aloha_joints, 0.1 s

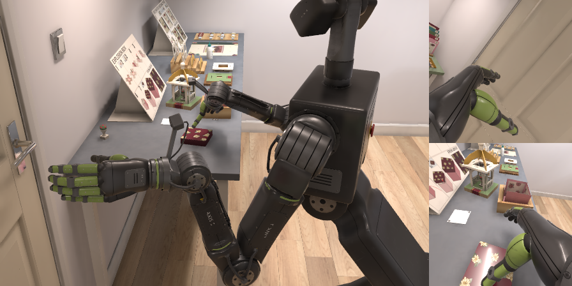R joints 33 33 -25 102 -4 -101 107, 563 -357 73, 50 1 -87, 12 -99 6, 96, tips 15 -27 115, 21 118 117, 4 119 118, -12 120 114, -28 114 95. L joints 18 11 38 143 1 -68 72, 417 471 347, 100 5 -8, 2 -96 -27, 96, tips 15 12 123, 21 -106 124, 4 -106 125, -13 -107 122, -28 -104 102. Torso joints 375. Base. Camera -119 1020 773, 36 -81 -47, -91 -41 -1
[0.320, 0.194, 0.655, 2.490, 0.014, -1.188, 1.257, 1.00, 0.015, 0.012, 0.123, 0.021, -0.106, 0.124, 0.004, -0.106, 0.125, -0.013, -0.107, 0.122, -0.028, -0.104, 0.102, 0.572, 0.576, -0.444, 1.783, -0.066, -1.771, 1.863, 1.00, 0.015, -0.027, 0.115, 0.021, 0.118, 0.117, 0.004, 0.119, 0.118, -0.012, 0.120, 0.114, -0.028, 0.114, 0.095, 0.375, 0.000, 0.000, 0.000]

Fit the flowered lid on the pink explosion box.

[0.319, 0.193, 0.655, 2.489, 0.014, -1.187, 1.257, 1.00, 0.015, 0.012, 0.123, 0.021, -0.106, 0.124, 0.004, -0.106, 0.125, -0.013, -0.107, 0.122, -0.028, -0.104, 0.102, 0.551, 0.558, -0.490, 1.823, -0.086, -1.796, 1.900, 0.99, 0.015, -0.020, 0.118, 0.021, 0.114, 0.119, 0.004, 0.114, 0.121, -0.012, 0.116, 0.116, -0.028, 0.112, 0.097, 0.375, 0.000, 0.000, 0.000]
